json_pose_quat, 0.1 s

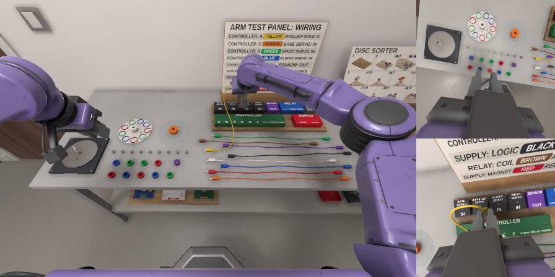R 732 -141 130, 51 -2 -86, 4 -100 5, 11. L 422 291 245, 37 0 -93, 0 -100 0, 21. Head 0 52. Camera 126 0 594, 62 0 -78, 0 -100 0
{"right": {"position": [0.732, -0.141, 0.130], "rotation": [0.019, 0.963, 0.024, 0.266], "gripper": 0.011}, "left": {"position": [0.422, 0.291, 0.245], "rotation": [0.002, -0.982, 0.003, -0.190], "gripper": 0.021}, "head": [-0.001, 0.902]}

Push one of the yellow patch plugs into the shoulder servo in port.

{"right": {"position": [0.751, -0.122, 0.092], "rotation": [0.003, 0.956, -0.002, 0.292], "gripper": 0.000}, "left": {"position": [0.422, 0.290, 0.245]}}
